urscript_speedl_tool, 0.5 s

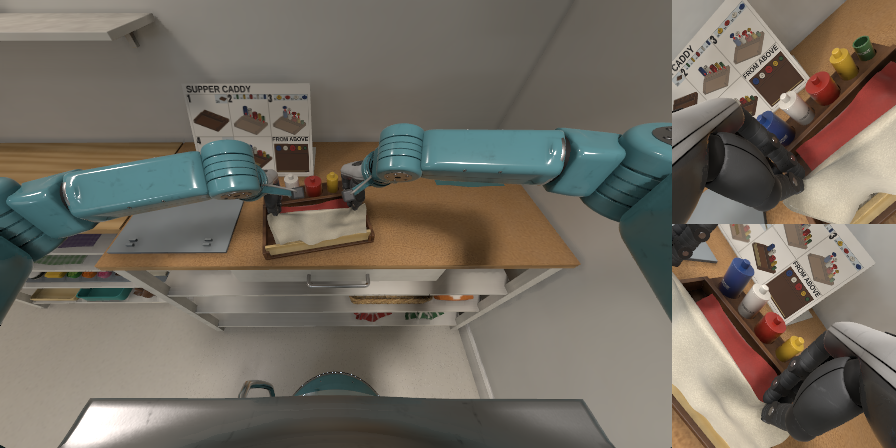R 39 394 377, 0 100 0, -40 0 92, 0, tips 15 33 124, 21 45 124, 7 44 124. L -143 394 355, 0 100 1, 13 1 -99, 0, tips 15 -39 124, 22 -46 124, 3 -44 124. Base. Head 0 52. Camera 1359, 0 79 62, 100 0 0

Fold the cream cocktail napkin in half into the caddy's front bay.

speedl(in_tool([-0.010, 0.048, 0.038, 0.00, 0.00, 0.00]), a=5) # right
rq_move(255) # right
set_thumb([0.000, 0.000, 0.000]) # right
set_index([0.000, 0.000, 0.000]) # right
set_middle([0.000, 0.000, 0.000]) # right
speedl(in_tool([-0.002, -0.043, 0.031, 0.00, 0.00, 0.00]), a=5) # left
rq_move(255) # left
set_thumb([0.000, 0.000, 0.000]) # left
set_index([0.000, 0.000, 0.000]) # left
set_middle([0.000, 0.000, 0.000]) # left
set_base([0.000, 0.000, 0.000])
set_head([0.00, 0.00])
